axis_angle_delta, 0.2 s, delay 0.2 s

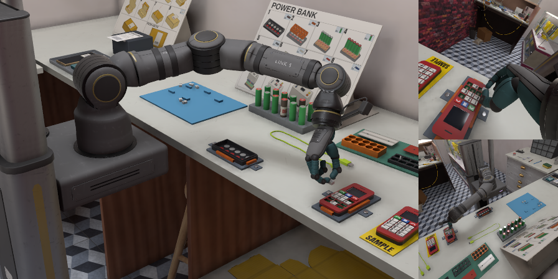R 330 -463 53, 11 -41 -91, -99 4 -13, 0, tips 15 29 91, 15 47 92, 6 36 58. Base. Camera -500 -1088 640, 57 70 -44, 78 -63 0

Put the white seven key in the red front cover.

position: -0.3 -1.0 -2.5; rotation: -0.15 -0.28 -0.95 1.3; thumb: 0.0 0.3 -0.1; index: 0.0 -0.3 -0.1; middle: 0.0 0.0 0.0
base: 0.0 0.0 0.0
